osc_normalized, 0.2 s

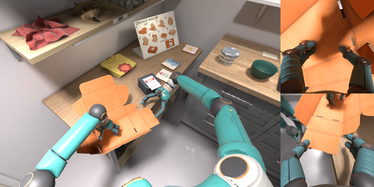R 508 -308 849, -8 76 -64, 97 21 12, 97, tips 0 -57 146, 12 57 147, -12 57 147. L 516 -37 820, 9 -9 -99, 61 80 -1, 64, tips 0 42 145, 12 -39 145, -12 -40 146. Base. Camera 105 20 1582, 55 -35 -76, -52 -86 2

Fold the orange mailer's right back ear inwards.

[0.146, 0.135, -0.077, 0.150, 0.156, -0.301, -0.13, 0.000, 0.142, 0.005, 0.000, -0.104, 0.011, 0.000, -0.100, 0.011, -0.001, 0.003, -0.008, 0.000, 0.000, 0.000, -0.06, 0.000, 0.000, 0.000, 0.000, -0.008, 0.005, 0.000, 0.000, 0.000, 0.000, 0.000, 0.000]
